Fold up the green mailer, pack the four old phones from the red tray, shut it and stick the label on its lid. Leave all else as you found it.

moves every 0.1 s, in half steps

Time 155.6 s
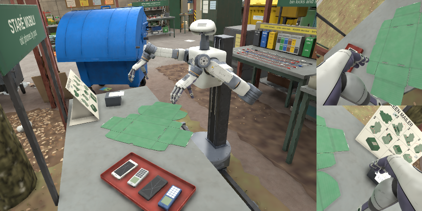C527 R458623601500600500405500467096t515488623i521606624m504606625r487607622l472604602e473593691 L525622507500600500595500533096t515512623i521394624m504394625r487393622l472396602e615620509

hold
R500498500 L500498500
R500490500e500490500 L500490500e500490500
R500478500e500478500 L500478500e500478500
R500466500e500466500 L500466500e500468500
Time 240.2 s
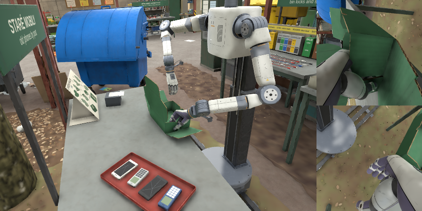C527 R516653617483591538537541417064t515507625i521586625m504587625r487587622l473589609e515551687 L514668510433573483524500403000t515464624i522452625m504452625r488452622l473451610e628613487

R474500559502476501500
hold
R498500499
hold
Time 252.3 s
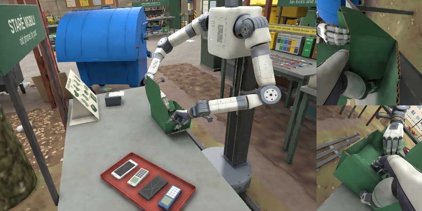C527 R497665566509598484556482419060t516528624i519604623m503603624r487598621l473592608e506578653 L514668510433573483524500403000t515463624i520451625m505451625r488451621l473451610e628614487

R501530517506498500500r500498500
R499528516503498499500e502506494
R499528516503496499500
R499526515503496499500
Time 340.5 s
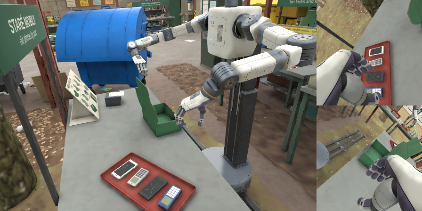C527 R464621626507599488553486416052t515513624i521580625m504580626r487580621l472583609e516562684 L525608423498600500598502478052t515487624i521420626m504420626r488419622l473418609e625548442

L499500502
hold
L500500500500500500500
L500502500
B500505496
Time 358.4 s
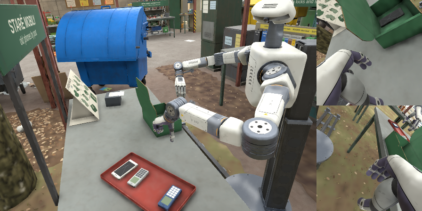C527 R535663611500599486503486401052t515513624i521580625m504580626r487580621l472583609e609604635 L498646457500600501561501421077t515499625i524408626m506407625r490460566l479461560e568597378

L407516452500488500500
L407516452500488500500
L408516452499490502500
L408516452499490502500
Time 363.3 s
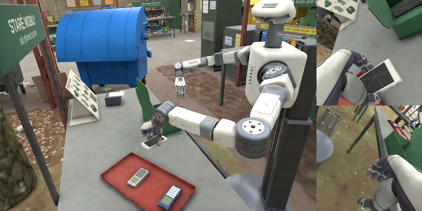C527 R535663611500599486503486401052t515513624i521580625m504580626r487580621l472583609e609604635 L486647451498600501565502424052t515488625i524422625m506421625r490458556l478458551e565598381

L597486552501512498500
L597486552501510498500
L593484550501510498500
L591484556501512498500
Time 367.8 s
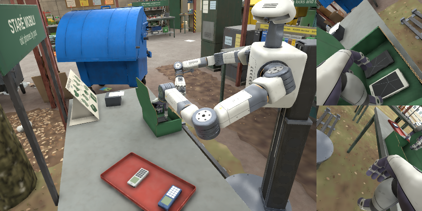C527 R535663611500599486503486401052t515513624i521580625m504580626r487580621l472583609e609604635 L498648520499600502539502408068t515495625i523412625m507411626r490460566l479461560e539610422

L540448431499492497500t500501500i501500500m500500499e517470425
L549474411501490498500t500494500i500503500m500504500r500500499l500500499e535482408
L553488404500490500500t500501500i500499500m500499501r500500501l500501500e547488404
L556494403498490499500e555486405
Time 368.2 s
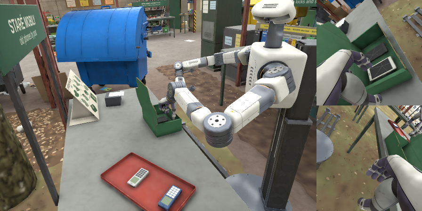C527 R535663611500599486503486401052t515513624i521580625m504580626r487580621l472583609e609604635 L508643501499600502546502411063t515492625i523413625m507413626r490460566l479461559e546605404

L555494405499490497500m500498500r500500501l500500501e561480407
L553496406499490497500
L550498401499490497500
L541498398498490499500
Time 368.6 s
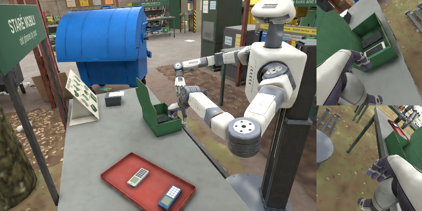C527 R535663611500599486503486401052t515513624i521580625m504580626r487580621l472583609e609604635 L520642480499600501552501415066t515493625i523412625m507412625r490460566l479461560e561600385

L527502395500488500500
L511508392501486498500
L494510392501486498500
L480514392498486499500
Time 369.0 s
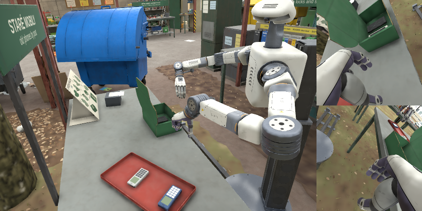C527 R535663611500599486503486401052t515513624i521580625m504580626r487580621l472583609e609604635 L522643460500600501560501420066t515493625i523412625m507412625r490460566l479461560e580591371

L473516394500486500500
L468518394500486500500
L468518394500486500500
L468518394500486500500
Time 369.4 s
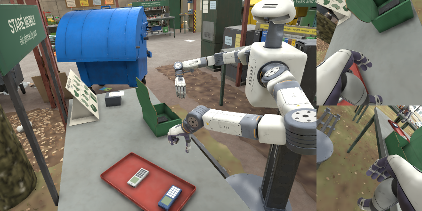C527 R535663611500599486503486401052t515513624i521580625m504580626r487580621l472583609e609604635 L516647438499600501568501426066t515493625i523412625m507412625r490460566l479461560e592583366

L470516395500486500500
L470516395500486500500
L470518395500486500500
L469518397499486502500
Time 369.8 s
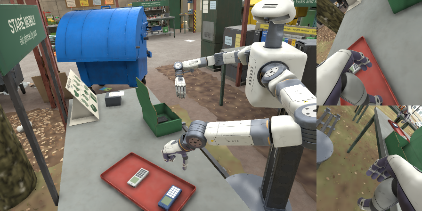C527 R535663611500599486503486401052t515513624i521580625m504580626r487580621l472583609e609604635 L509651413499600502576502435066t515493625i523412625m507412625r490460566l479461560e597579364

L468516394499486502500
L468516394500486500500
L472516402500488500500
L483510439498492499500
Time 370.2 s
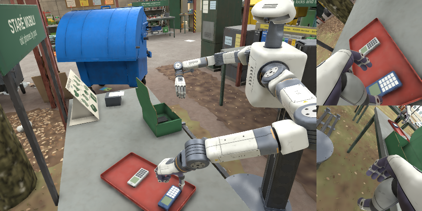C527 R535663611500599486503486401052t515513624i521580625m504580626r487580621l472583609e609604635 L503654391499600502581502442066t515493625i523412625m507412625r490460566l479461560e598579364

L492504478
hold
hold
hold
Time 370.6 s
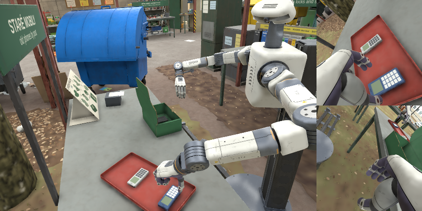C527 R535663611500599486503486401052t515513624i521580625m504580626r487580621l472583609e609604635 L502654391499600501582501443066t515493625i523412625m507412625r490460566l479461560e597579364

hold
L499540504t500498500i500502500m500502500r500500499l500500499
L497580508500502500500t500491499i500505500m500505499r500500498l500500498
L497588508t500496500i500502500m500502500r500500499l500500499
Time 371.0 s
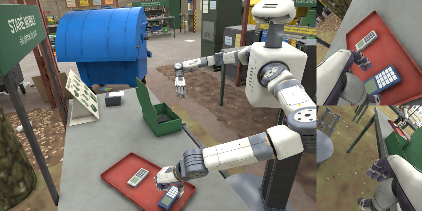C527 R535663611500599486504486401052t515513624i521580625m504580626r487580621l472583609e609604635 L502662391499600501581502442062t515491625i523414625m507414625r490460566l479461559e595582365

L497566503t500502500r500500501l500500501
L500536500t500505500i500498500l500500501
L502512501
hold
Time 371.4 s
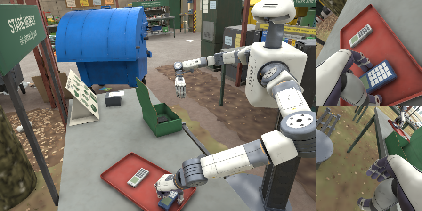C527 R535663611500599486504486401052t515513624i521580625m504580626r487580621l472583609e609604635 L502671392499600501581502442063t515492624i523414625m507414625r490460566l478461560e592586366

Lt500495500i500505500m500505500
Li500505500
Lt500495500i500505500m500505500
Lt500496500i500505500m500505500
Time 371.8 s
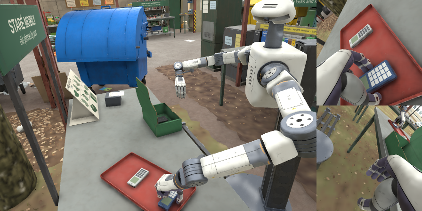C527 R535663611500599486503486401052t515513624i521580625m504580626r487580621l472583609e609604635 L502671392499600501581501442053t515488624i523419625m507419625r490460566l478461560e592586366

Lt500496500i500505500m500505500
Lt500496500i500505500m500505500
Lt500496500i500505500m500505500
Lt500496500i500505500m500505500
Lt500501500i500502500m500501500
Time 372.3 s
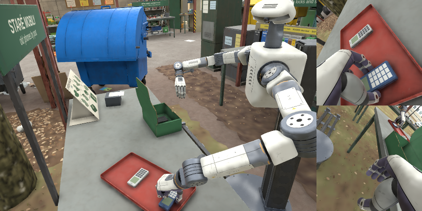C527 R535663611500599486503486401052t515513624i521580625m504580626r487580621l472583609e609604635 L502671392499600501581502442044t515484624i523425626m507425626r490460566l478461560e592586366

Lt501487498i500505499m500505498r500500498l500500499
Lt502473494i499511497m499511496r500500497l501500497
Lt503463489i498516496m499516494
Lt503465489i498517496r500500497l501499497
Lt503465489i498519496m500518494r500500497l501499497
hold
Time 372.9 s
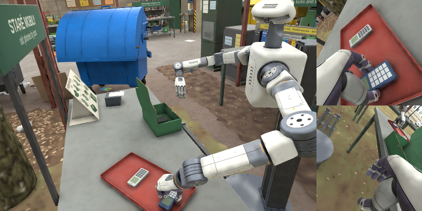C527 R535663611500599486503486401052t515513624i521580625m504580626r487580621l472583609e609604635 L502671392499600501581501442040t515481624i523426625m507426625r491460562l479460555e592586366

Lr500500497l500500498
hold
L500492500r499500497l500500498
L500454500
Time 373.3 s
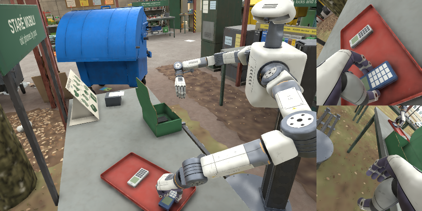C527 R535663611500599486503486401052t515513624i521580625m504580626r487580621l472583609e609604635 L502670392499600501581501442040t515481624i523427626m507427625r490460559l479460553e592586366

L503414505
L509404528500504500500r500499498l500499499
L517418556500508500500
L525448582500510500500
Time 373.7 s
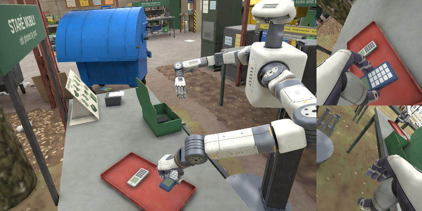C527 R535663611500599486503486401052t515513624i521580625m504580626r487580621l472583609e609604635 L504652400499600501579502439040t515482624i523427626m507427625r490459557l478459552e597579364

L528472598500512500500r500498499l500499499
L533484604500514500500
L532486606502516501500
L532486606503514499500
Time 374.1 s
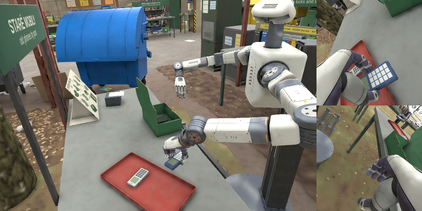C527 R535663611500599486503486401052t515513624i521580625m504580626r487580621l472583609e609604635 L511648422499600501572502431040t515482624i523427626m507427625r490458556l478458551e597579364

L532486606501514498500
L532484606500514500500
L532484606500514500500
L532484606502514501500e453526516
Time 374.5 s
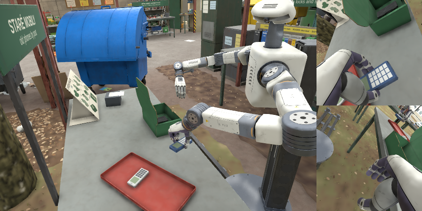C527 R535663611500599486504486401052t515513624i521580625m504580626r487580621l472583609e609604635 L517645444499600501565502424040t515482624i523427626m507427625r490458556l478458551e591585366

L532486606502516501500
L526486606500514500500
L520490608501514498500
L508490608501512498500
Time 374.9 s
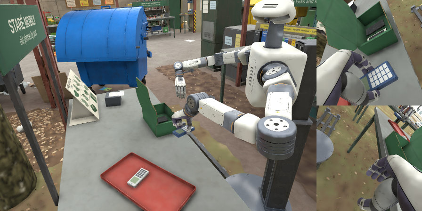C527 R535663611500599486504486401052t515513624i521580625m504580626r487580621l472583609e609604635 L522642467499600502557502418040t515482624i523427626m507427625r490458556l478458551e577592372

L493492609500512500500
L477496606500510500500
L465500604502510501500
L455502601502508501500
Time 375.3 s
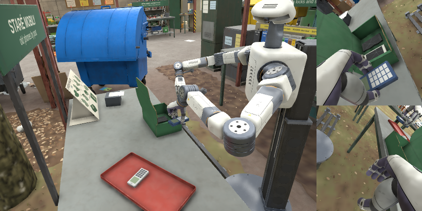C527 R535663611500599486504486401052t515513624i521580625m504580626r487580621l472583609e609604635 L516642489500600502551502414040t515482624i523427626m507427625r490458556l478458551e558602388

L452504600500508500500
L450504597499508502500e435510594
L450502597501508503500e443504595
L450502597502506501500
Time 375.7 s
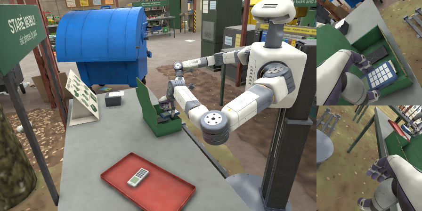C527 R535663611500599486504486401052t515513624i521580625m504580626r487580621l472583609e609604635 L506643510500600502545502411040t515482624i523427626m507427625r490458556l478458551e544605408

L450504597502506501500
L448504598499508502500
L448502598499508502500
L450504599502508501500
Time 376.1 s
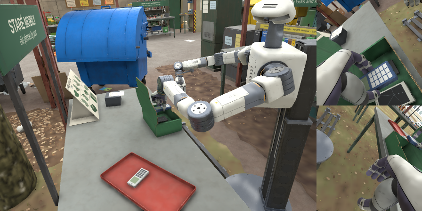C527 R535663611500599486504486401052t515513624i521580625m504580626r487580621l472583609e609604635 L496644528500600501541501409040t515482624i523427626m507427625r490458556l478458551e536606430

L452502592502506501500
L471502556
L488500517
L497498497501500503500
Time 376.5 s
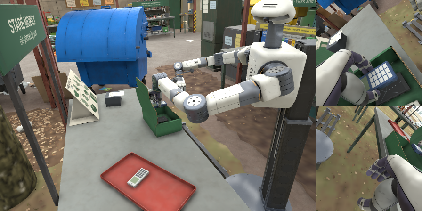C527 R535663611500599486503486401052t515513624i521580625m504580626r487580621l472583609e609604635 L489644541500600501538501408040t515482624i523427626m507427625r490458556l478458551e534605445

L499498496
L498506499
L496542501
L494578500
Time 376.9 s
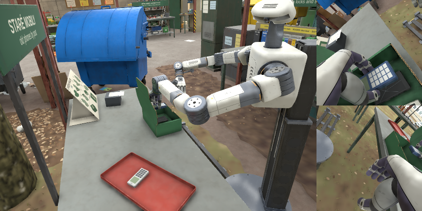C527 R535663611500599486503486401052t515513624i521580625m504580626r487580621l472583609e609604635 L489650541500600502538502408040t515482624i523427626m507427625r490458556l478458551e534607445

L494598498
L497594497e515538507
L501572498t504464488i499518495m498517494r499499500e511526506
L502544501t503472493i499514497m499513497r500499500e507516504
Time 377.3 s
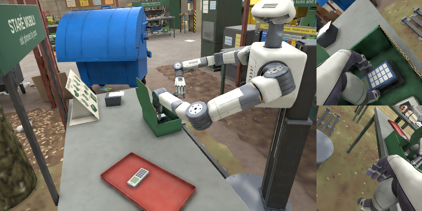C527 R535663611500599486503486401052t515513624i521580625m504580626r487580621l472583609e609604635 L488667541500600502538502408040t515481624i524427626m506427625r490457556l478458551e537615446

L502520501t501490499i500505499m500505499r500500499
L500506500t500501500i499499500m501499500r500501500
Lt500503500i499497500m501497500
Lt500504500i499495500m500495500
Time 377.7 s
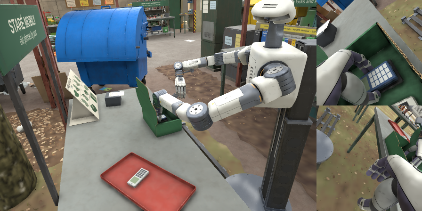C527 R535663611500599486503486401052t515513624i521580625m504580626r487580621l472583609e609604635 L488669541500600502538502408045t515484625i523424626m507424625r490458556l478458551e538616447

Lt500509500i500490500m500490500r500501502l500501504
Lt500506500i501493500m499493500r500501506l500501503
Lt500503500i501497500m499497500r500501505l501502506
Lt500499500l500501503
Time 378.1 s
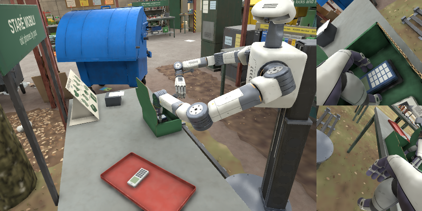C527 R535663611500599486503486401052t515513624i521580625m504580626r487580621l472583609e609604635 L488669541500600502538502408059t515491625i524417626m506417626r490459561l478460556e538616447

Lr500500502l500500503
Lr500500502l500500502
Lr500500502
Lr500500502
L500492500r500500502l501500501
L500454500r500500502
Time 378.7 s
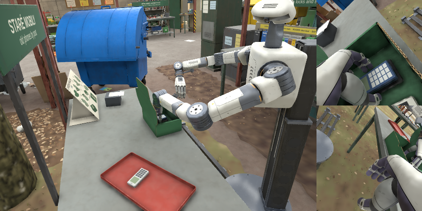C527 R535663611500599486503486401052t515513624i521580625m504580626r487580621l472583609e609604635 L488668541500600502538502408057t515489625i524417626m506417626r490459564l478460558e538615446

L500412500
L503392497l500501501
L508394490500498500500t500502500i500497500m500497500
L520422460498496499500e492464449
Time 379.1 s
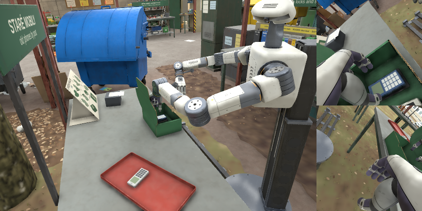C527 R535663611500599486503486401052t515513624i521580625m504580626r487580621l472583609e609604635 L489648540499600502539502408058t515490625i524417626m506417626r490459566l479461560e534607443

L537454428498494499500
L548480408501492498500
L552492402501492498500
L552500402499494497500
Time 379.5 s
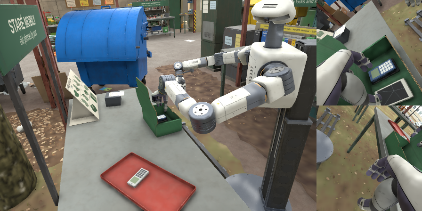C527 R535663611500599486503486401052t515513624i521580625m504580626r487580621l472583609e609604635 L498642523499600502544502410061t515491625i524415626m506415626r490459566l479461560e537606423

L552502403498494499500
L552502403498492499500
L553500400499492497500e553488400
L554500402499492497500e559482402
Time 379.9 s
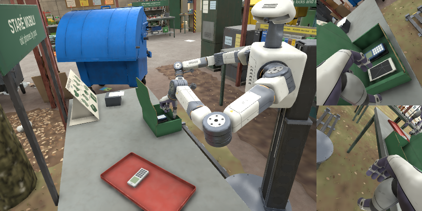C527 R535663611500599486503486401052t515513624i521580625m504580626r487580621l472583609e609604635 L510641502499600501549501413061t515491625i524415626m506415626r490459566l479461560e547605402

L552500402501492498500e565476408
L547502400499492497500
L535502398498490499500
L512506396500488500500
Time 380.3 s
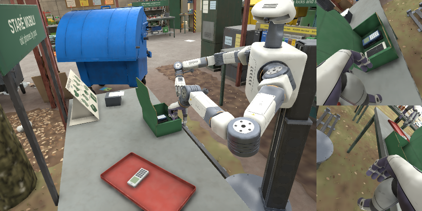C527 R535663611500599486503486401052t515513624i521580625m504580626r487580621l472583609e609604635 L519641483499600501553501415061t515491625i524415626m506415626r490459566l479461560e563599383

L486510396501488498500
L457514403501486498500
L436516413500484500500
L423518421500484500500
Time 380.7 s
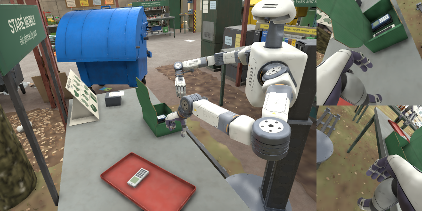C527 R535663611500599486503486401052t515513624i521580625m504580626r487580621l472583609e609604635 L514644462499600501561501421061t515491625i524415626m506415626r490459566l479461560e575594373

L420520424498484499500
L419518426500484500500
L419518426499484502500
L419518426499484502500
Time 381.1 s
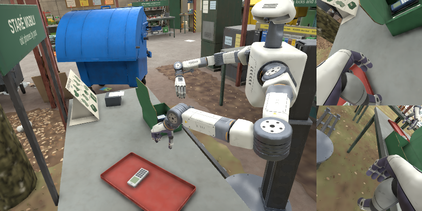C527 R535663611500599486503486401052t515513624i521580625m504580626r487580621l472583609e609604635 L495648444499600501571501430061t515491625i524415626m506415626r490459566l479461560e575594374

L419518428500484500500
L417518426500484500500e476504515
L419518426499484502500e473508518
L419516426499484502500e471512522
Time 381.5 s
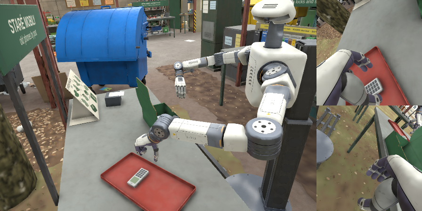C527 R535663611500599486504486401052t515513624i521580625m504580626r487580621l472583609e609604635 L478652428499600501579502439061t515491625i524415626m506415626r490459566l479461560e570596377

L426518431499486502500
L453510457499492502500
L482504483
hold
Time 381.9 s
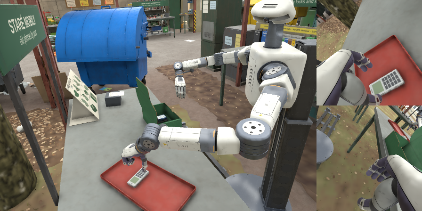C527 R535663611500599486503486401052t515513624i521580625m504580626r487580621l472583609e609604635 L468654418499600502583502444061t515491625i524415626m506415626r490459566l479461560e566599381

hold
hold
hold
L501544504i500501500m500501500
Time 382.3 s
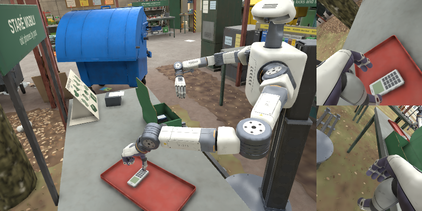C527 R535663611500599486503486401052t515513624i521580625m504580626r487580621l472583609e609604635 L468654419498600501583502444061t515491625i524415626m506415626r490459566l479461560e566599380

L502582507
L503588505
L500564500500498500500
L500536500
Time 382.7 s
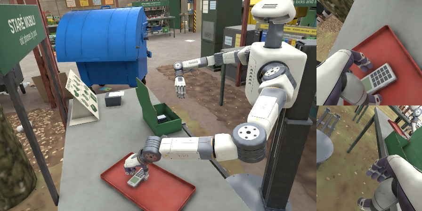C527 R535663611500599486503486401052t515513624i521580625m504580626r487580621l472583609e609604635 L468670419499600501583502444061t515491625i524415626m506415626r490459566l479461560e565605383

hold
hold
Lt500496500i500504500m500505500
hold
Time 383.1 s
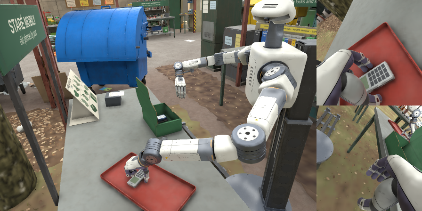C527 R535663611500599486503486401052t515513624i521580625m504580626r487580621l472583609e609604635 L468671419499600501583502444060t515491625i524416626m506416626r490459566l479461560e565605383

Lt500496500i500504500m500505500
Lt500496500i500505500m500505500
Lt500496500i500505500m500505500
Lt500496500i500505500m500506500
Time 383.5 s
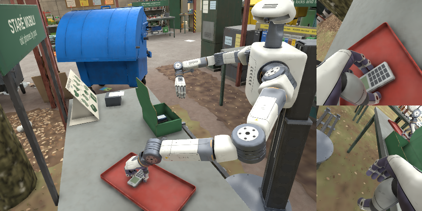C527 R535663611500599486503486401052t515513624i521580625m504580626r487580621l472583609e609604635 L468671419499600501583502444048t515486625i524422626m506423626r490459566l479461560e565605383

Lt500496500i500506500m500506500
Lt500496500i500506500m500506500
Lt500500499i500506500m500501500
Lt500494499i500503499m500503499
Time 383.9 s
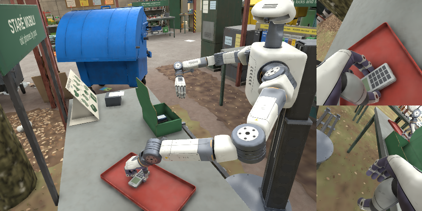C527 R535663611500599486503486401052t515513624i521580625m504580626r487580621l472583609e609604635 L468671419499600501583502444041t515484625i524428626m506428626r490459566l479461560e565605383

Lt501479496i499509498m500509497r500500498l501499498
Lt503466491i498514496m500515494r500500497
Lt503463489i498517495m499517493l501500497
Li498519495m499519493r500500497l501500497
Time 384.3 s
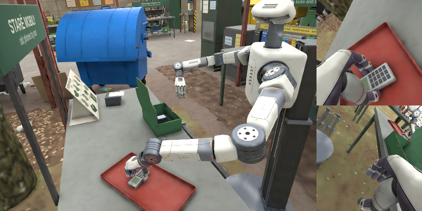C527 R535663611500599486503486401052t515513624i521580625m504580626r487580621l472583609e609604635 L468671419499600501583502444038t515482624i524429625m506429625r490459563l479461558e565605383

Lr500500497
Ll500500498
Lt504463488r500500497l500500498
L500492500
